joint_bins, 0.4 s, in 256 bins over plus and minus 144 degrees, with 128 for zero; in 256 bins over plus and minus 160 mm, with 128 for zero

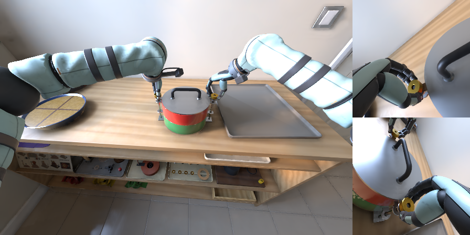R joints 95 54 -53 80 113 -84 24, 643 -116 138, -1 -1 -100, 68 73 -1, 22, tips 11 22 104, 20 57 104, 6 57 104. L joints 113 50 -79 88 101 -104 115, 641 115 138, 0 0 -100, -94 -33 0, 22, tips 12 -24 104, 20 -58 105, 5 -58 105. Torso joints 150. Base. Head 4 29. Camera 219 6 414, 72 6 -69, 7 -100 -2

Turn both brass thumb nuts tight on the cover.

138 127 114 135 116 116 186 21 128 129 128 128 125 128 127 126 128 117 133 141 128 129 146 78 21 128 128 128 128 129 128 128 129 128 128 128 128 128 128 128
